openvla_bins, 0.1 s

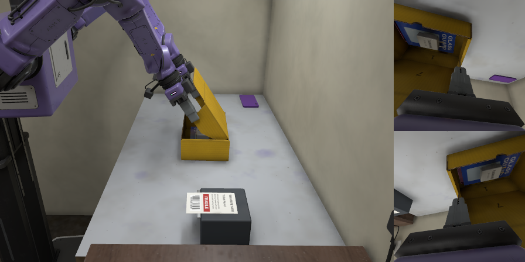R -9 -45 1015, 51 78 35, 6 -44 90, 2. L -5 -139 1209, 52 77 37, -1 -43 90, 2. Base. Camera 548, 1 -90 -43

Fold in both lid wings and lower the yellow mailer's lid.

124 134 130 127 134 114 1 125 134 131 128 134 114 0 128 128 128
